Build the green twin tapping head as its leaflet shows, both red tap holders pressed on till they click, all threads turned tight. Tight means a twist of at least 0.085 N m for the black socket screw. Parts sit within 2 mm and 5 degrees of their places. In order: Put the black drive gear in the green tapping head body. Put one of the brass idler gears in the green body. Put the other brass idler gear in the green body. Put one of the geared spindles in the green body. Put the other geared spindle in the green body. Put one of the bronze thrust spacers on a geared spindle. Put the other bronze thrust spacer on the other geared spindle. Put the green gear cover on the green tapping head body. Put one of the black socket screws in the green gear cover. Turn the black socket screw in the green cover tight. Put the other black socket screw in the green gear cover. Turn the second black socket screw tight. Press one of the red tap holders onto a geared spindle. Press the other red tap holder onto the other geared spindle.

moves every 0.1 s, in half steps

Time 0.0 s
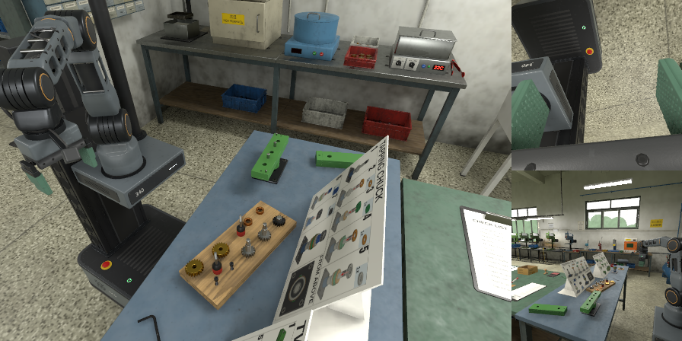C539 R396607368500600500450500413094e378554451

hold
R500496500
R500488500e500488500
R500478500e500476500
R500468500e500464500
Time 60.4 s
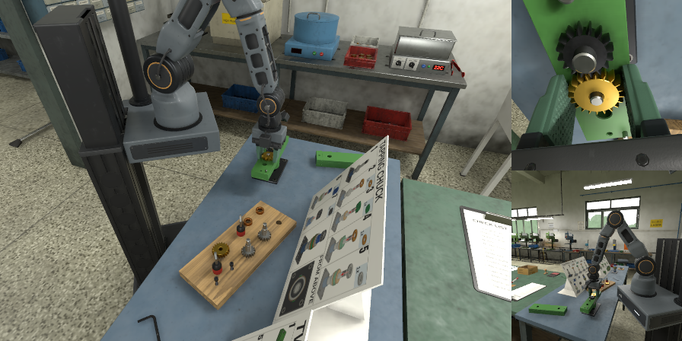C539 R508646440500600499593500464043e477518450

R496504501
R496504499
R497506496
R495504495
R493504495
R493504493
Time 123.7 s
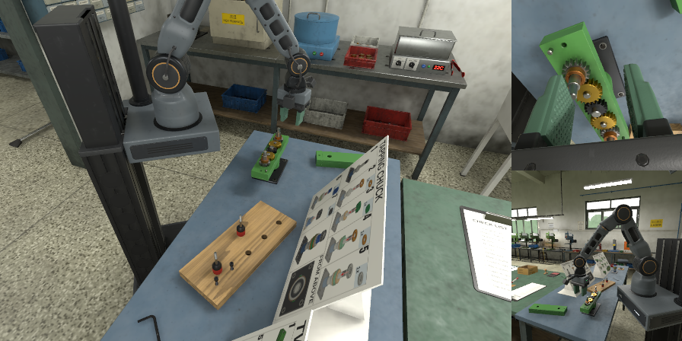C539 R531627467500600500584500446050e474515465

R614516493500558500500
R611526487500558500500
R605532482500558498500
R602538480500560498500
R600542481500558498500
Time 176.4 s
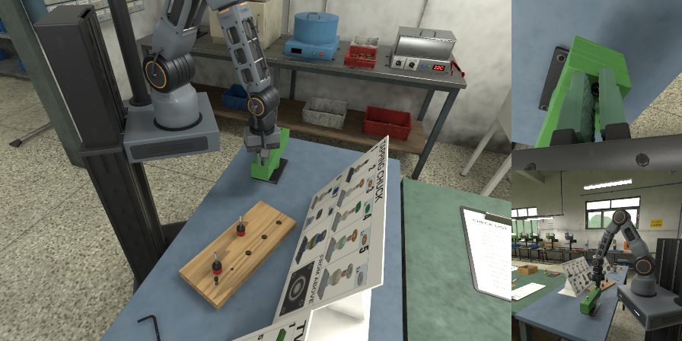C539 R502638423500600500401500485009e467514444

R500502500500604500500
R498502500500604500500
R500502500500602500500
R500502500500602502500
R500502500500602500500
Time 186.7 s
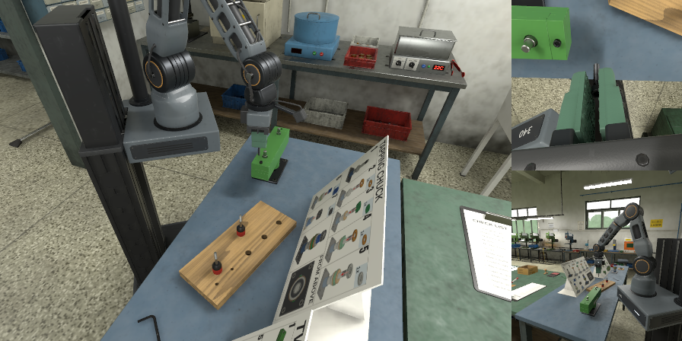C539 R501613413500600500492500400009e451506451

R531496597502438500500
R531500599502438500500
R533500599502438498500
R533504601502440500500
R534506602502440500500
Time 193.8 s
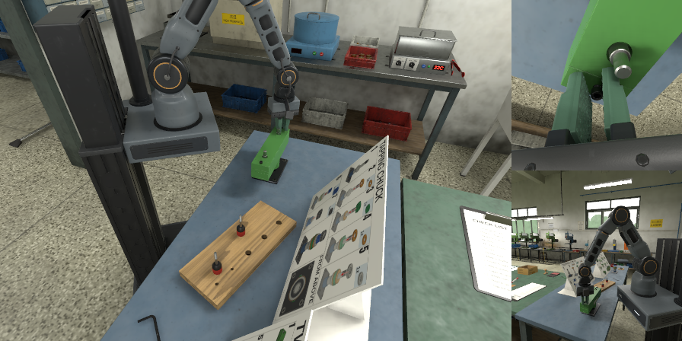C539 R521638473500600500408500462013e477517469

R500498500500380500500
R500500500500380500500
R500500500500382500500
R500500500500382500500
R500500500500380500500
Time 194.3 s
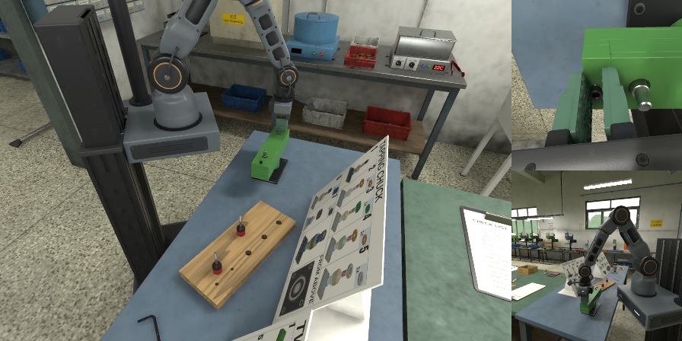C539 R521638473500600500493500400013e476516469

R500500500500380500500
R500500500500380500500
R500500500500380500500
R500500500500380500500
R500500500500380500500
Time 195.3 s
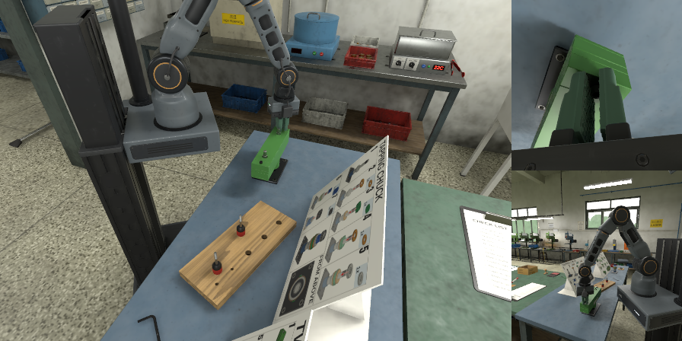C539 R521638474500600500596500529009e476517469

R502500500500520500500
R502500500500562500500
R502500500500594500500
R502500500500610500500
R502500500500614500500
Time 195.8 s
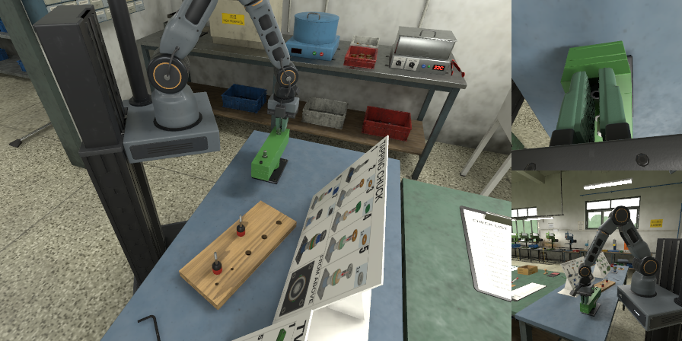C539 R521638474500600500591500458009e476517469

R502500500500614500500
R502500500500614500500
R502500500500612500500
R502500500500612500500
R502500500500614500500
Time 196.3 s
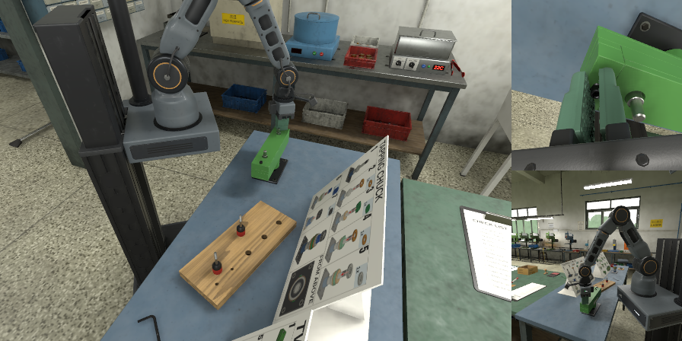C539 R521638474500600500510500401009e476517469

R502500500500614500500
R502500498500614500500
R502500498500614500500
R502500498500612500500
R502500498498612500500
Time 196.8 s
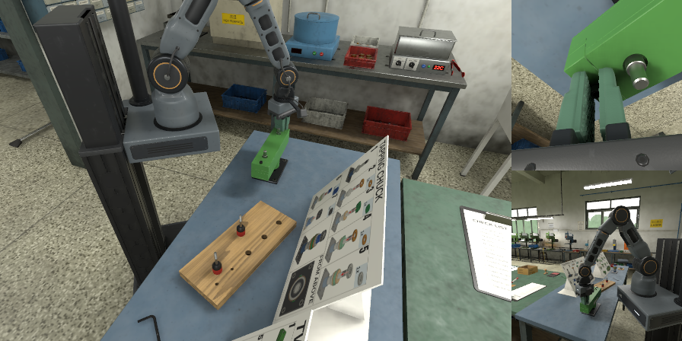C539 R521638474500600500419500441009e476517469

R502500498498614500500
R502498498500614500500
R502498498500614500500
R502498498500614500500
R502498498500614500500
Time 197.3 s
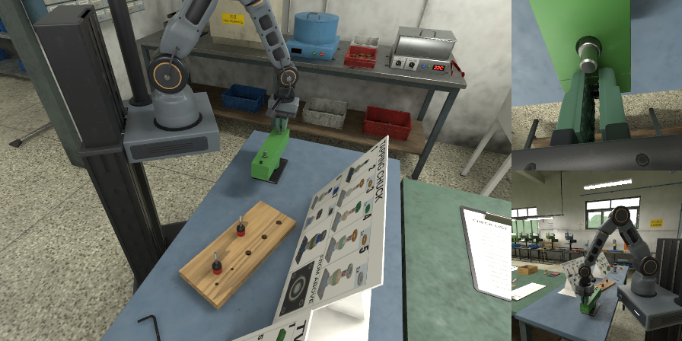C539 R521639474500600500408500540009e477517469

R502498498498612500500
R502498498498612500500
R502498498500606500500
R502498498500568498500
hold
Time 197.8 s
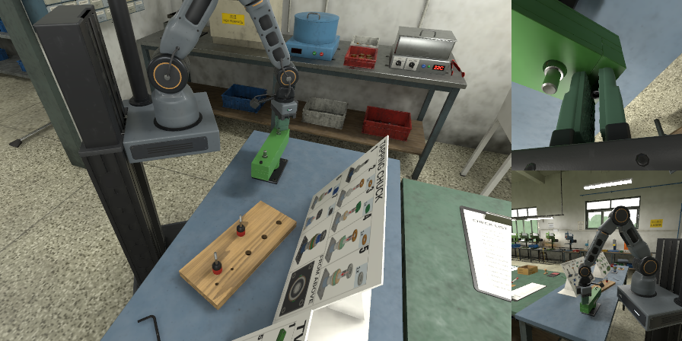C539 R521639474500600500466500594009e477517469

hold
R500498498500502500500
hold
hold
R500498498500496500510
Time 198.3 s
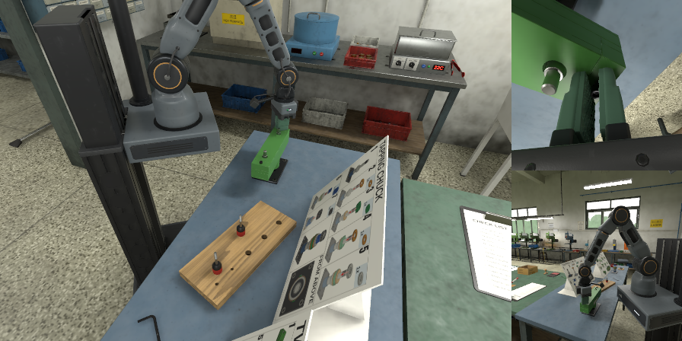C539 R521639474500600500467500594009e477517469

R500498498500484500505
R500498498500444500500
R500498498500404500500
R500500500500384500500
R502500500500380500500
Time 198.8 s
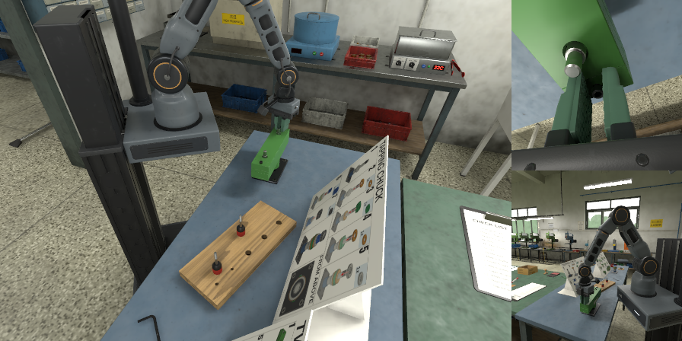C539 R521638473500600500413500548014e476516468

R500500500500380500500
R500500500500380500500
R500500500500380500500
R500500500500380500500
R500500500500380500500
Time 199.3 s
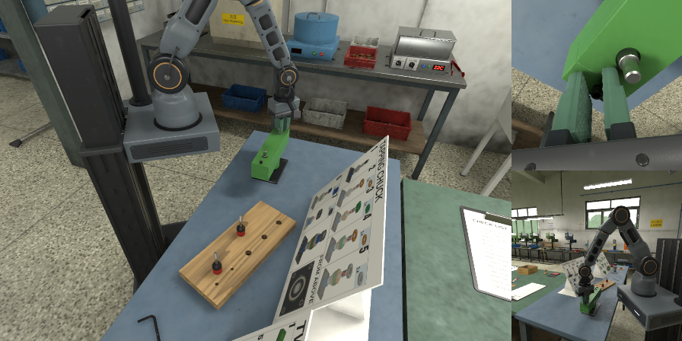C539 R521638473500600500418500443014e476517469

R500500500500380500500
R500500500500380500500
R500500500500380500500
R500500500500380500500
R500500500500380502500
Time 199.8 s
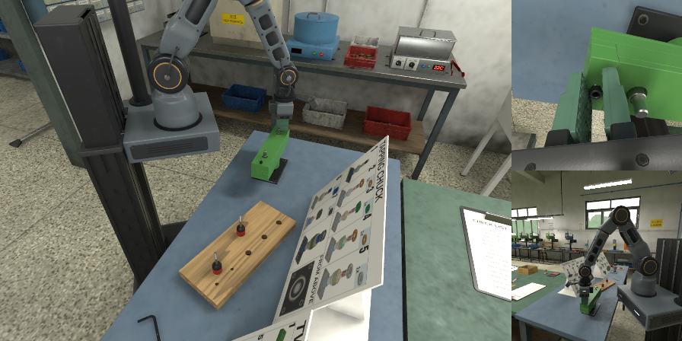C539 R521638473500600500515500401014e476516469

R500500500500380502500
R500500500500380500500
R500500500500380500500
R500500500500380500500
R500500500500380500500
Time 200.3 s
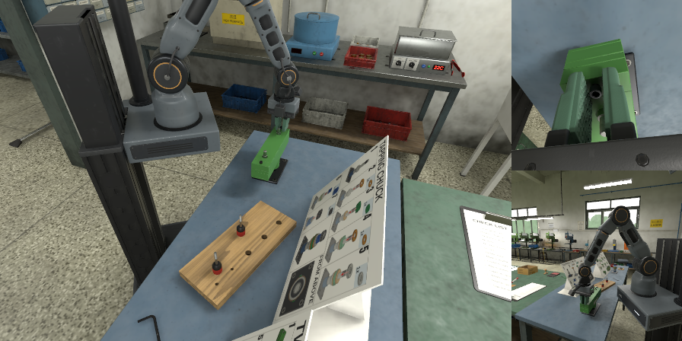C539 R521638473500600500596500471014e477517469

R500500500500386500486
R500500500500408500500
R500500500500438500500
R502500500500480500500
R500500500500520500500
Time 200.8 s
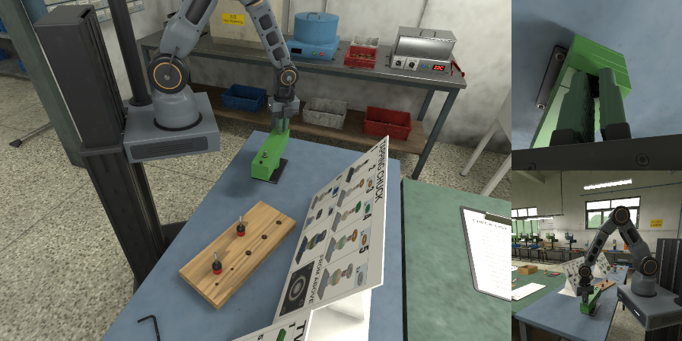C539 R521638473500600499597500525009e477517469

R500500500500562500500
R500500500500594500500
R502500500500610500500
R502500500500612500500
R502500500500612500500
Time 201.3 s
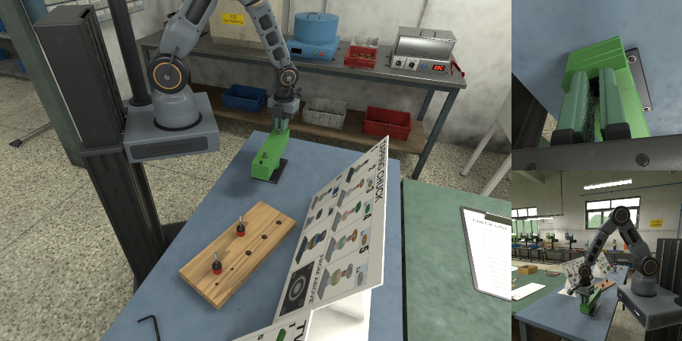C539 R521638474500600500580500440009e477517469

R502500500500612500500
R502500500500612500500
R502498500500612500500
R502498500500612500500
R502498500500612498500
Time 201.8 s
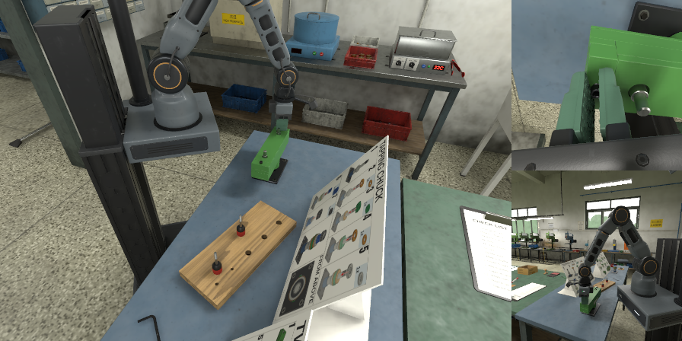C539 R521639474500600500488500401009e477517469

R502498498498612500500
R502498498498612500500
R502498498500612500500
R502498498500612498500
R502498498500612500500
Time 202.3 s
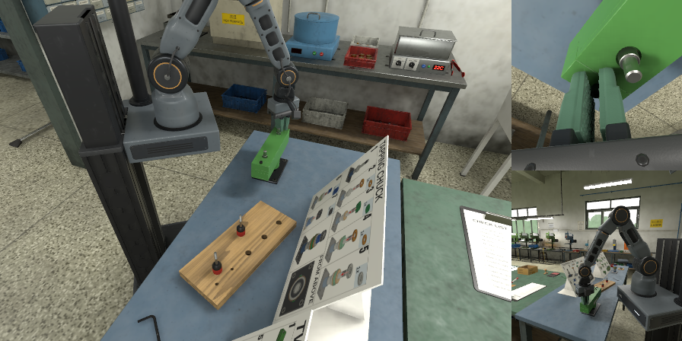C539 R521639474500600500408500460009e477517469

R502498498500612500500
R502498498498612500500
R502498498498612500500
R502498498498612500500
R502498498500612500500
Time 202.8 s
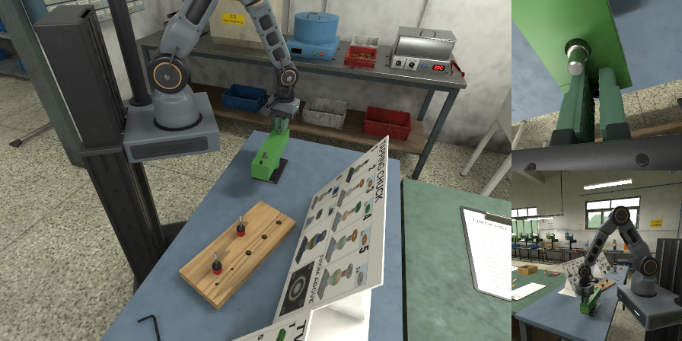C539 R521639474500600500419500559009e477517469

R502498498500612500500
R500498498498604500500
R500498498498566500500
hold
R500498498500504500500
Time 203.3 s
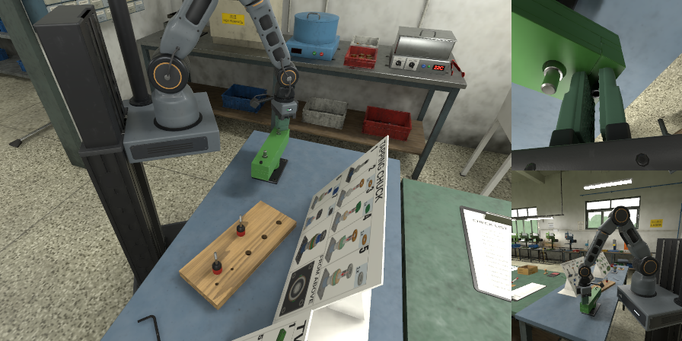C539 R521639474500600500467500594009e477517469

hold
hold
R500498498500494500510
R500498498500482500505
R500498498500444500500
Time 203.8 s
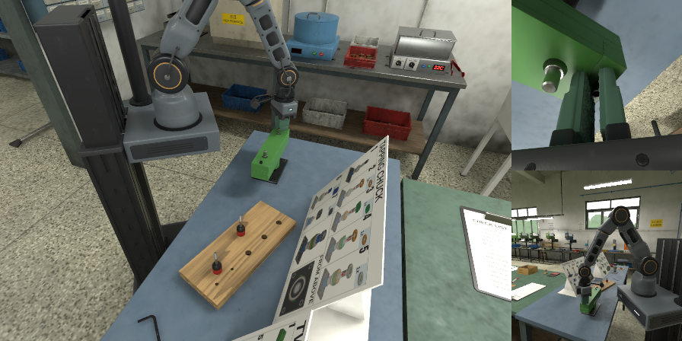C539 R521639474500600500458500591011e477517469

R500498498500402500500
R500500500500382500500
R500500500500380500500
R500500500500380500500
R500500500502380500500
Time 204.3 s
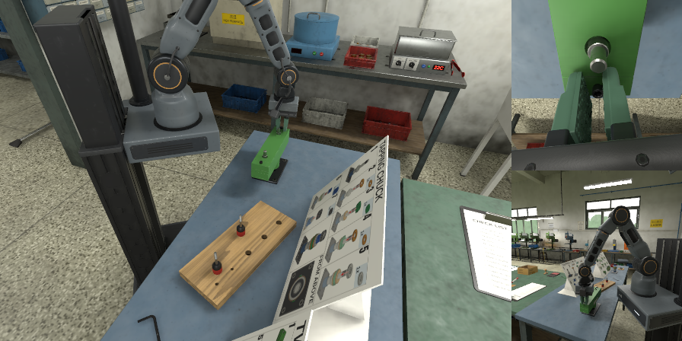C539 R521638473500600500400500506014e476517469

R500500500502380500500
R500500500500380500500
R500500500500380500500
R500500500500380500500
R500500500500380500500
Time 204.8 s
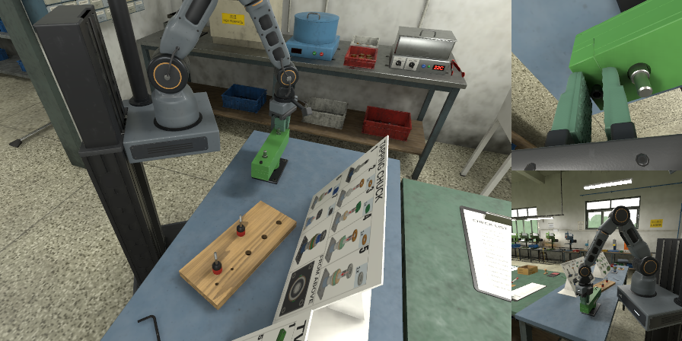C539 R521638473500600500451500413014e476517469

R500500500500380500500
R500500500500380500500
R500500500500380500500
R500500500500380500500
R500500500500382500500
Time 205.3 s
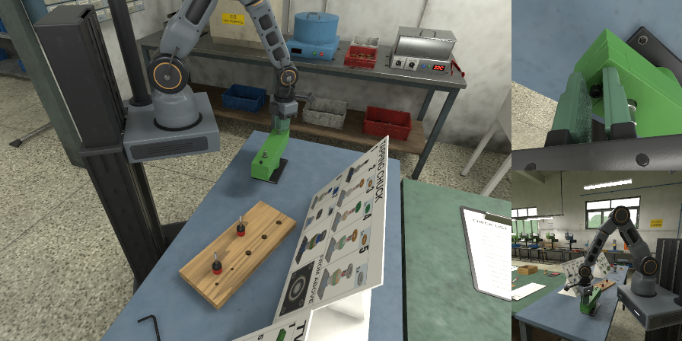C539 R521638474500600500556500417014e476517469

R500500500500382500500
R500500500500380500500
R500500500500380500500
R500500500500384500486
R500500500500406500500
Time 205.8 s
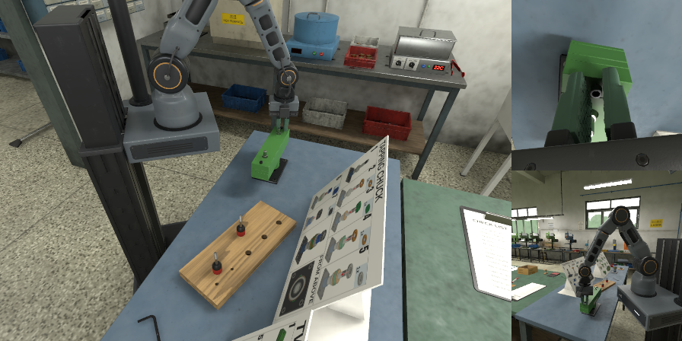C539 R521638474500600500599500511014e477517469

R500500500500438500500
R500498500500480500500
R502498500500520500500
R502498500500562500500
R502498500500596500500
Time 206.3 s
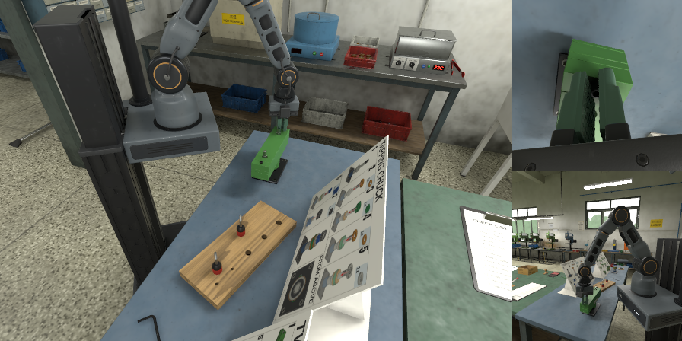C539 R521639474500600500600500498009e477517469

R502498500500610500500
R502498500500612500500
R502498500500612500500
R502498500500614500500
R502498500500614500500
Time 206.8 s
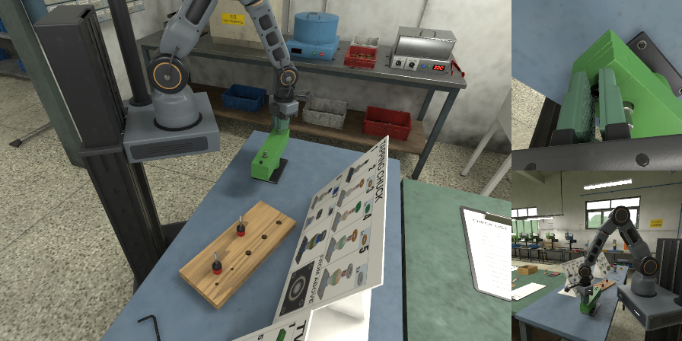C539 R521639474500600500548500413008e477517469

R502498500498612500500
R502498500498612500500
R502498498500612500500
R502498498500612498500
R502498498500614498500
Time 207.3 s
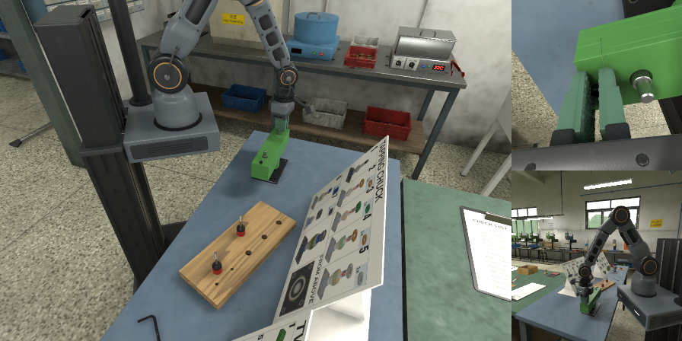C539 R521639474500600500449500414009e477517469

R502498498500614500500
R502498498500612500500
R502498498500612500500
R502498498500612500500
R502498498498612500500
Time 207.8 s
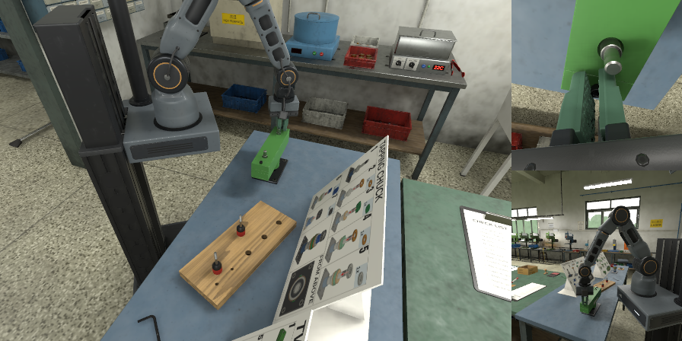C539 R521639474500600500400500500009e477517469

R502498498498612500500
R502498498500612500500
R502498498500614500500
R502498498500614500500
R502498498498604500500
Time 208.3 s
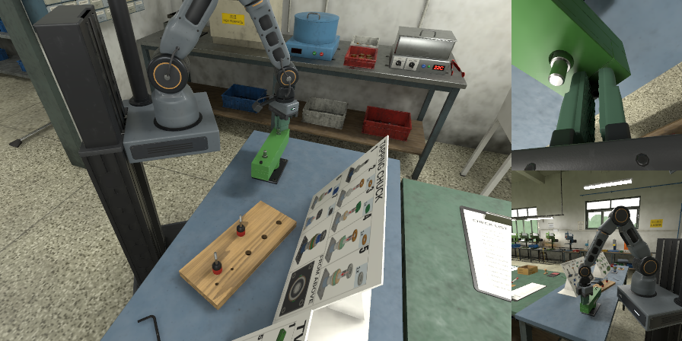C539 R521639474500600500450500586009e477517469

R500498498498566500500
hold
R500498498500504500500
hold
hold
R500498498500496500510
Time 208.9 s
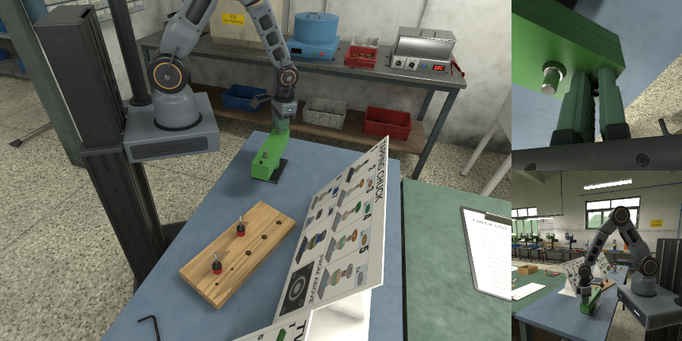C539 R521639474500600500467500594009e477517469

R500498498500484500505
R500498498500444500500
R500498498500402500500
R500500500500382500500
R500500500500380500500
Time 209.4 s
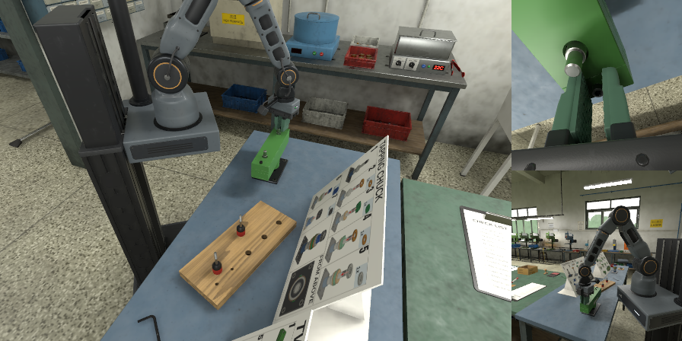C539 R521638473500600500413500549014e476517469

R500500500500380500500
R500500500500380500500
R500500500500380500500
R500500500500380500500
R500500500500380502500
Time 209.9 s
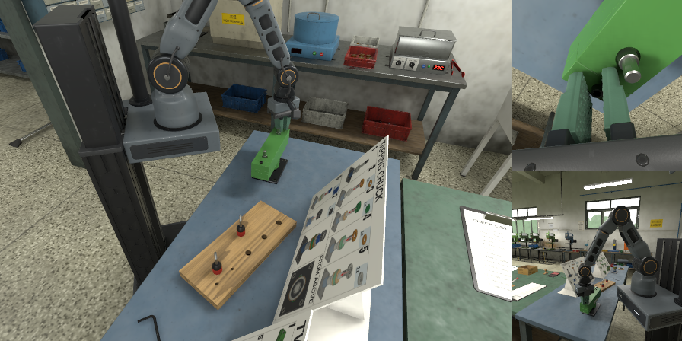C539 R521638473500600499418500443014e476516469

R500500500500380502500
R500500500502380500500
R500500500502380500500
R500500500500380500500
R500500500500380500500
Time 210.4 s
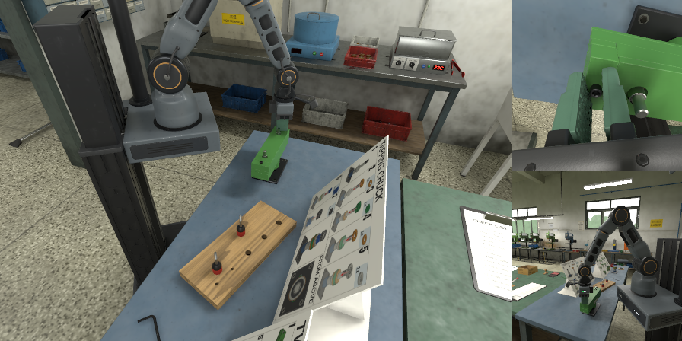C539 R521638474500600500515500401014e476517469

R500500500500380500500
R500500500500380500500
R500500500500380500500
R500500500500380500500
R500500500500380500500
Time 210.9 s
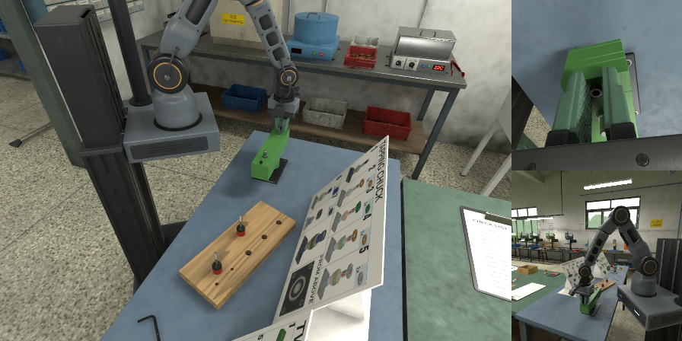C539 R521638473500600500595500470014e477517469

R500500500500386500487
R500500500500408500500
R500500500500438500500
R500500500500480500500
R500500500500520500500
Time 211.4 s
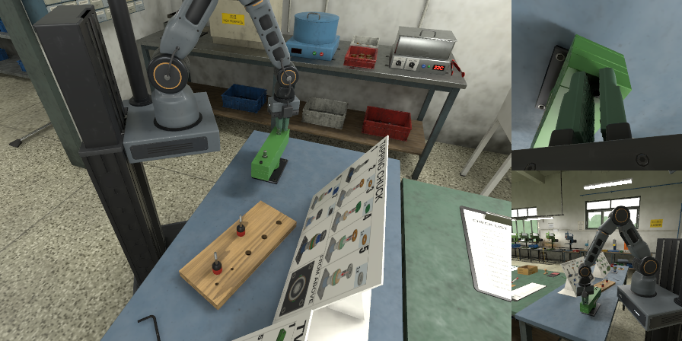C539 R521638473500600500597500525009e477517469

R502500500500562500500
R502500500500594500500
R502500500500610500500
R502500500500612500500
R502498500500612500500
